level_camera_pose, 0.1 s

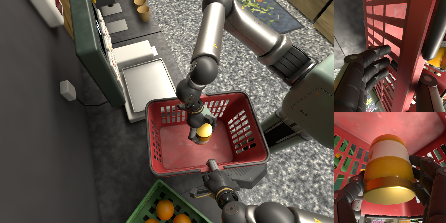R 126 639 217, 31 92 -25, 63 0 78, 66, tips 0 -44 145, 23 37 147, 0 39 147, -23 30 146. L 140 655 84, -7 79 61, -9 -61 79, 1, tips 0 11 145, 23 -8 146, 0 -8 146, -23 -8 146. Camera 1865, -2 90 44, 100 3 0
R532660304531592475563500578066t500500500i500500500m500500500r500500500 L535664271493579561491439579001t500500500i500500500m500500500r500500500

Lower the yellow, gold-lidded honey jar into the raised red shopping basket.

R532671304531592475563500578052t500529494i500483497m500483497r500484496 L535663271493577563492437577000t500476486i500514494m500514494r500514494
